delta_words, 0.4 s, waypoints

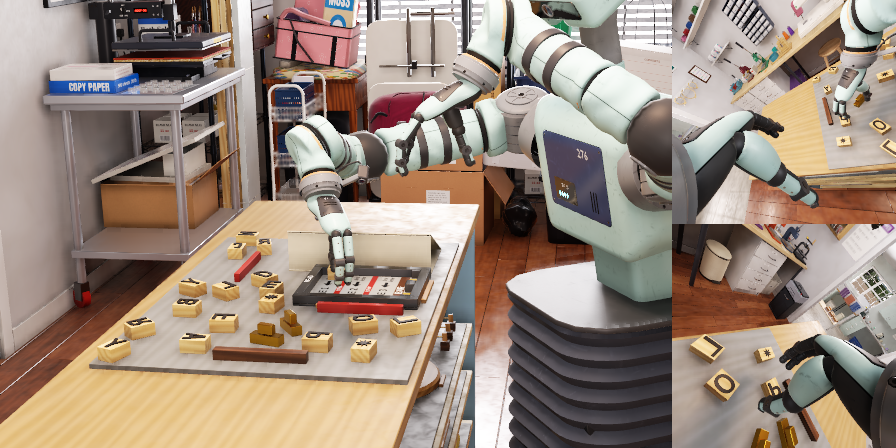R -12 504 1599, 0 100 0, 21 0 -98, 53, tips 13 6 105, 18 72 105, 3 72 105. L 124 319 1486, 0 100 0, 95 0 31, 81, tips 13 10 103, 18 -89 104, 3 -90 105. Base. Camera 617, -1 26 97, 100 3 0

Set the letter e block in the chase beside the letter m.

R left 1 down 1 open 1t500500500i500500500m500500500 L left 1 tipaway 0 B538529364
